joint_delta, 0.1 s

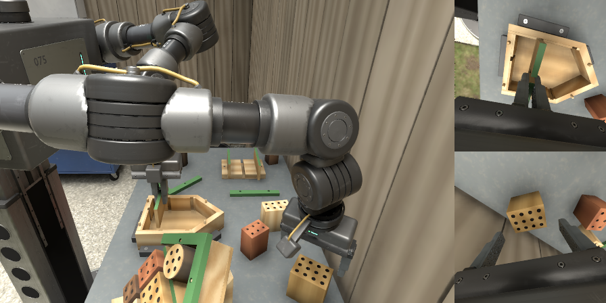R joints 94 13 -109 38 -70 23 56, 714 -226 967, 11 20 -97, -90 45 -1, 95. L joints 103 -15 -108 104 -66 7 127, 366 -78 951, 0 0 -100, 99 15 0, 7. Torso joints 768. Base. Camera 590 -610 1392, -10 87 -48, 99 12 1

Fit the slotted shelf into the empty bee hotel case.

L498500499497500499502493 B500500500
